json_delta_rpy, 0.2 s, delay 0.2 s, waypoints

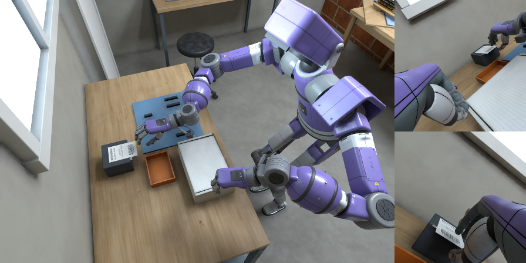R 730 -78 98, 64 -2 -77, 77 -3 64, 27, tips 15 26 125, 21 68 125, 4 68 126, -12 69 121. L 518 222 146, 23 -19 -95, -91 31 -28, 0, tips 14 -42 124, 22 -52 126, 4 -50 125, -13 -50 122. Base. Camera 699 573 938, -18 -59 -79, -95 32 -2

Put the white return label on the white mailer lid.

{"right": {"position": {"x": 8.3, "y": 0.6, "z": -4.2}, "rotation": {"roll": 0.2, "pitch": 0.3, "yaw": 0.3}, "thumb": {"thumb_x": 0.2, "thumb_y": 0.0, "thumb_z": 0.1}, "index": {"index_x": 0.0, "index_y": 0.1, "index_z": 0.0}, "middle": {"middle_x": 0.2, "middle_y": 0.1, "middle_z": 0.3}, "ring": {"ring_x": 0.0, "ring_y": 0.6, "ring_z": 0.1}}, "left": {"position": {"x": 0.4, "y": 1.2, "z": -0.6}, "thumb": {"thumb_x": 0.8, "thumb_y": -3.0, "thumb_z": -1.0}, "index": {"index_x": 0.0, "index_y": 2.4, "index_z": -1.2}, "middle": {"middle_x": 0.3, "middle_y": 0.5, "middle_z": -0.5}, "ring": {"ring_x": 0.0, "ring_y": 0.1, "ring_z": 0.0}}}
